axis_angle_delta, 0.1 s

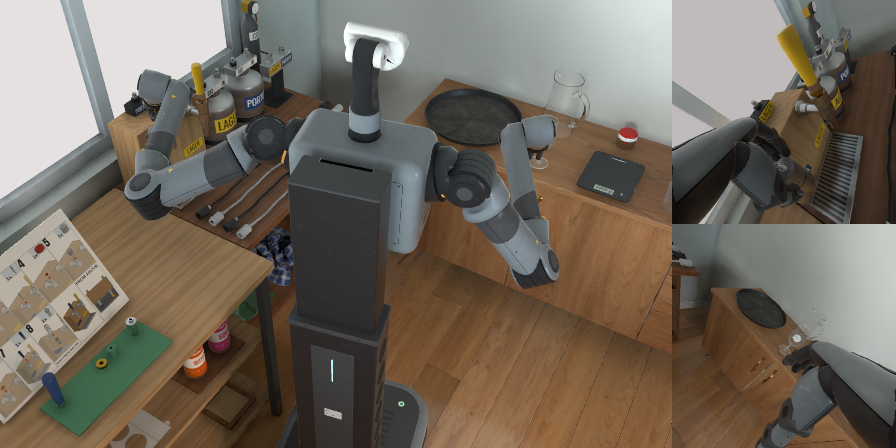R 511 -324 212, 0 0 -100, 100 0 0, 96, tips 17 -13 122, 29 106 123, 6 107 125, -18 107 121. L 302 654 272, 0 -1 -100, -78 -63 1, 38, tips 17 -19 124, 26 -74 125, 6 -74 125, -13 -40 66. Base. Camera -1064 -322 1395, 69 24 -68, 32 -95 -1

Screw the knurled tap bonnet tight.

right position: 0.0 0.0 0.0
left position: 0.1 0.0 -0.1; rotation: 0.03 0.00 1.00 25.0; gripper: 3.8; thumb: -0.1 0.1 0.0; index: 0.0 0.0 0.0; middle: 0.0 0.0 0.0; ring: 0.0 -0.1 -0.1
base: 0.0 0.0 0.0
